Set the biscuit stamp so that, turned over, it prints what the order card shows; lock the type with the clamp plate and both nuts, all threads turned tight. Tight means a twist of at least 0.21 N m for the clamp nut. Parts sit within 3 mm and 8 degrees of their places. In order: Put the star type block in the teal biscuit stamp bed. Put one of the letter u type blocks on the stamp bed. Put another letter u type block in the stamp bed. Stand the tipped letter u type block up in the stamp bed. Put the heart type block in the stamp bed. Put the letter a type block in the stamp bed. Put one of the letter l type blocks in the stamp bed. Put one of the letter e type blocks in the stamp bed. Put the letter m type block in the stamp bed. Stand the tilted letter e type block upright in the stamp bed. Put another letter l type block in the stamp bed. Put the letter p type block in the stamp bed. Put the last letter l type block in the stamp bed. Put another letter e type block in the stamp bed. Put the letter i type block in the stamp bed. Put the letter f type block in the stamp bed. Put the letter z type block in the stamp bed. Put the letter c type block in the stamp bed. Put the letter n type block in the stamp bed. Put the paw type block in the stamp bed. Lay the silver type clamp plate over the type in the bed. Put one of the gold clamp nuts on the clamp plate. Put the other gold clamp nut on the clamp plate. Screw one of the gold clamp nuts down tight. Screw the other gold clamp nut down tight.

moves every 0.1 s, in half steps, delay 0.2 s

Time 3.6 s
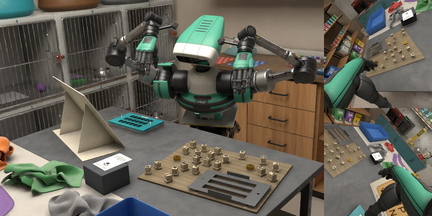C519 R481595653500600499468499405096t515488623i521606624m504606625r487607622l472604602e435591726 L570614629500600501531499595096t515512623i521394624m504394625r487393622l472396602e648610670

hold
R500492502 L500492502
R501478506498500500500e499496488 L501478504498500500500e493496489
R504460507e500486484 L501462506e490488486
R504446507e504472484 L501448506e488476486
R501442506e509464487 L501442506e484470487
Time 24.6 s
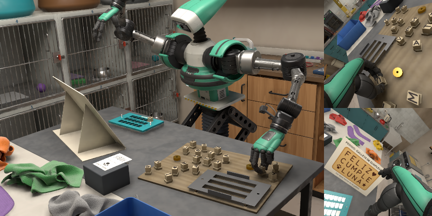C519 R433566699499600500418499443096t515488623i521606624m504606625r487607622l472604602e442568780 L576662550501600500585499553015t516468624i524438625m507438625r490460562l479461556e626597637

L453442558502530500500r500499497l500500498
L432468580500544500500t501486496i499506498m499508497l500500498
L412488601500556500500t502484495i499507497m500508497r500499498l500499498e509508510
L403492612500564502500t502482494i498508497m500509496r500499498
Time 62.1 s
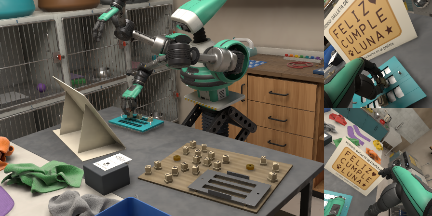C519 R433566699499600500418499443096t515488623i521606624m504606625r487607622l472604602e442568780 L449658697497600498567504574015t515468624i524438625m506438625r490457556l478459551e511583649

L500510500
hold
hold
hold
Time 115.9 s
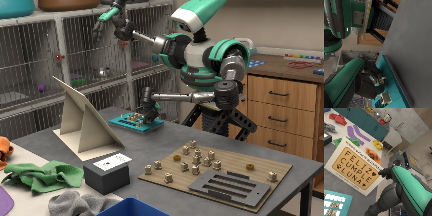C519 R433566699499600500418499443096t515488623i521606624m504606625r487607622l472604602e442568780 L471662678452578539439502421015t515469624i524439625m506439625r490460564l479461557e555617618

L500486500r500500497l500500498
L500476500t501486496i498508498m499507498r500500497l500500498
L500472500497500497500t501489497i498507498m499506498l500500498
L499478502491502488500r500499497l500499498
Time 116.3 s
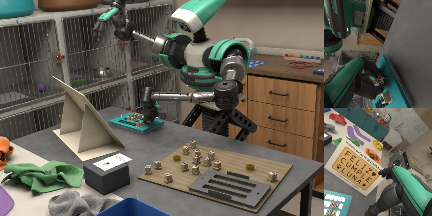C519 R433566699499600500418499443096t515488623i521606624m504606625r487607622l472604602e442568780 L471661678452579539439502421015t515468624i524439625m507438625r490460560l479460555e555617617

L493484506479502476500l500499498e451468509
L486488512464504456500e409452523
L481486515449504439500t501487497r500499499l500499499e372440547
L478486518440506427500l500499499e351442578
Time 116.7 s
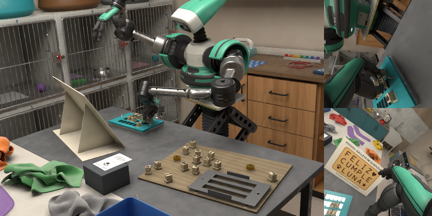C519 R433565699499600500418499443096t515488623i521606624m504606625r487607622l472604602e442568780 L471657678462587532438502422015t515469624i523439625m506439625r490459557l478459552e545611619

L476486519438504427500t502486496i499508498m500507497r499499499e358450598
L481490515450504441500t502484495m500508497r499499499e389468597
L488494509463502460500t502483494i499509497
L495496503480502478500
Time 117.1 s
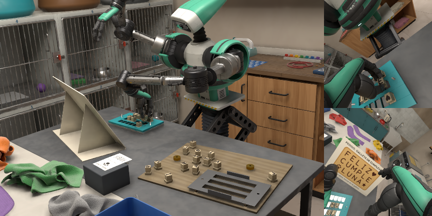C519 R433566699499600500418499443096t515488623i521606624m504606625r487607622l472604602e442568780 L468655680509599494436501423015t515469624i524439626m506439625r490458556l478458551e518601637

L500500502t502486496i499508498m499507497r500499500
Lt502489497i499506498m499506498
hold
hold
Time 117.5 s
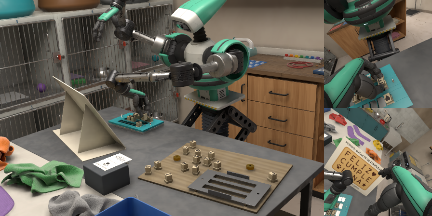C519 R433566699499600500418499443096t515488623i521606624m504606625r487607622l472604602e442568780 L468654681523596482435501424015t515469624i524439626m506439625r490457556l478458551e513601643

L496508501504492499500
L494516500507486496500
L496522499507488494500
L500520498
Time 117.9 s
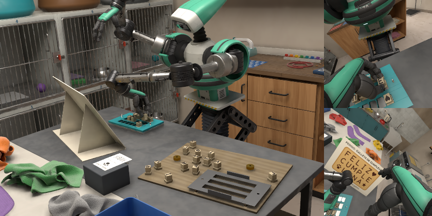C519 R433566699499600500418499443096t515488623i521606624m504606625r487607622l472604602e442568780 L467655681524596484438502422015t515469624i524439626m506439625r490457556l478458551e514602642

L500516500
L500510500
L500510502
L500512502
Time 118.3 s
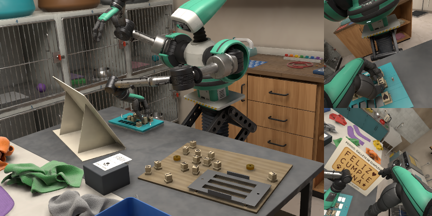C519 R433566699499600500418499443096t515488623i521606624m504606625r487607622l472604602e442568780 L467659681526596487441505420015t515469624i524439626m506439625r490457556l478458551e513604643

hold
hold
Lt501487496i498508498m500506497
Lt501485495i498508497
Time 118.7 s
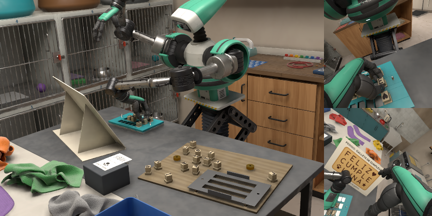C519 R433566699499600500418499443096t515488623i521606624m504606625r487607622l472604602e442568780 L467661681526596487440506420015t515469624i524439626m506439625r490457556l478458551e513605643

Lt501483495i498509497m500507497
L502502500t501492498i499505499m500504499
L502504500t501500500i501500500m500500501
L500506500t500501500i500499500m500499500
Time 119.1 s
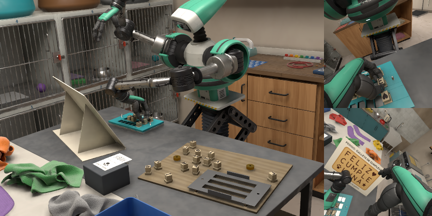C519 R433566699499600500418499443096t515488623i521606624m504606625r487607622l472604602e442568780 L467661681526596487440506420014t515469624i524439625m506440625r490457556l478458551e513605643

L500506498500502500500t500501500i500498500m500498500
Lt500502500i500497500m500497500
L502504500t500502500i500497500m500496500
L500494500498498500500t500504500i500497500m500495501
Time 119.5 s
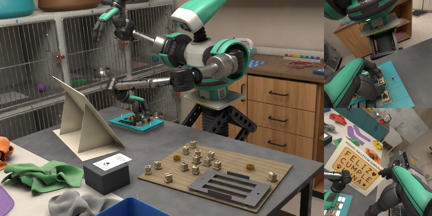C519 R433566699499600500418499443096t515488623i521606624m504606625r487607622l472604602e442568780 L467661681526596488440506420018t515471625i524437626m506439625r490457556l478458551e513606643

L500476500t500505500m499494501e503482495
L506458492500498502500t500507500i500495500m499492501r500501502l500501501e509474485
L515446478t500504500m500496500r500502503l501502503e524470471
L529452451501496504500t500501500m501498500r500501503l501502506e539476453
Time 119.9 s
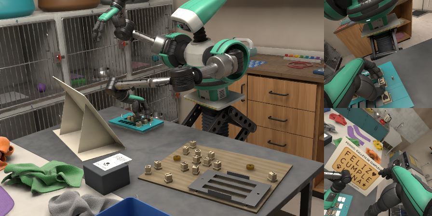C519 R433566699499600500418499443096t515488623i521606624m504606625r487607622l472604602e442568780 L467658681526596487441505420026t515475624i524434626m505433625r490457556l478458551e514603642

L543468425504494507500r500501506l500500504e560484437
L557484399504492509500r500501505l500501503e586490424
L569492381505490511500r500501505l500500502e604494422
L574498371505488511500e612498430
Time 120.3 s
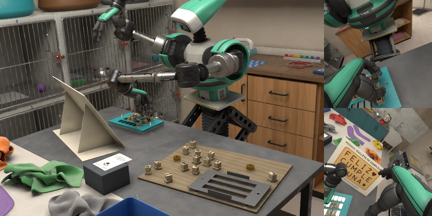C519 R433566699499600500418499443096t515488623i521606624m504606625r487607622l472604602e442568780 L472651672523597489442505418032t515477624i524430626m506430625r490459560l478460556e521599634

L576498369505488511500r500500502l501500502e613498442
L576502369505490511500e608500456
L576506369505490511500e603504467
L573506368503490512500e595502478
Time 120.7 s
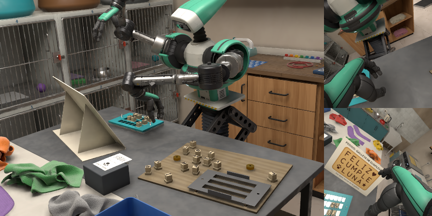C519 R433566699499600500418499443096t515488623i521606624m504606625r487607622l472604602e442568780 L488650644515599495449503414032t515477624i524430626m506430625r490460566l479460558e548599617

L575510367503490512500l500500501e585502486
L573514374503490512500e572504492
L565514384503490512500e559504497
L554520406500492508500e534506497
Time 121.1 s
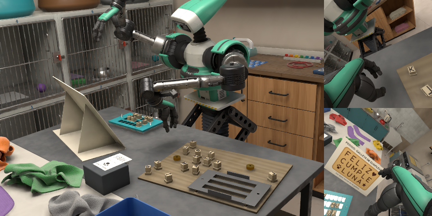C519 R433566699499600500418499443096t515488623i521606624m504606625r487607622l472604602e442568780 L503652617506600499455502411032t515477624i524430626m506430625r490460566l479461559e566599614

L540520430500494506500
L523516459
L510508483
hold
